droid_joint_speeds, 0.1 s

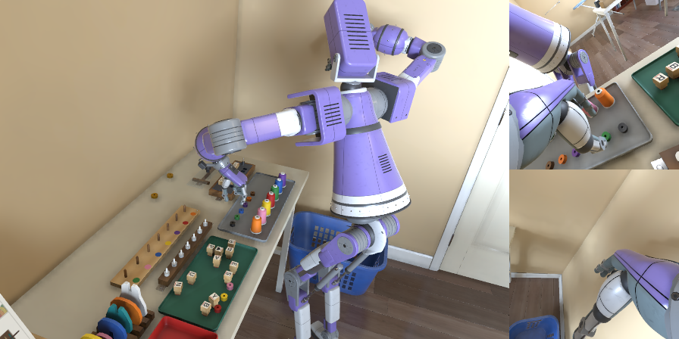R joints 23 114 18 111 102 -64 29, 452 -355 441, 0 0 -100, 100 0 0, 96, tips 15 -12 123, 21 106 124, 4 106 125, -13 107 122. L joints 87 93 -97 117 -71 80 53, 207 365 98, 1 0 -100, 78 62 0, 27, tips 15 -18 124, 15 -76 126, 6 -44 74, -10 -40 66. Torso joints 462. Base. Camera -760 1061 893, 68 -55 -48, -59 -80 8

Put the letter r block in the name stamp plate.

[-0.01, 0.01, 0.00, -0.01, 0.00, 0.01, 0.00, 0.00, 0.000, 0.000, 0.000, 0.000, 0.000, 0.000, 0.000, 0.000, 0.000, 0.000, 0.000, 0.000, -0.07, 0.70, -0.25, 0.02, -0.14, 0.00, -0.71, 0.73, 0.000, 0.000, 0.000, 0.000, 0.000, 0.000, 0.000, 0.000, 0.000, 0.000, 0.000, 0.000, 0.000, 0.000, 0.000, 0.00]
